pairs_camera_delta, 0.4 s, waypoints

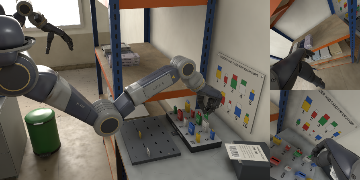R 276 79 896, 7 89 46, 96 -19 21, 0, tips 15 40 124, 23 52 125, 7 53 125, -10 42 56, -22 42 51. L -371 -197 1142, 2 90 44, -85 24 -46, 96, tips 15 12 123, 21 -106 124, 4 -106 125, -13 -107 122, -28 -104 102. Base. Camera 583, -2 -90 -44

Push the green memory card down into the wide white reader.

R: position x=+3 y=+10 z=+6 rotation rx=+0.1 ry=+0.4 rz=-0.8 thumb thumb_x=+2 thumb_y=+13 thumb_z=-5 index index_x=-1 index_y=-7 index_z=-3 middle middle_x=-1 middle_y=-6 middle_z=-3 ring ring_x=+0 ring_y=+0 ring_z=+0 little little_x=+1 little_y=-1 little_z=+0 | L: position x=+0 y=+0 z=+0 | base forward=+0 left=+0 turn_left=+0.0
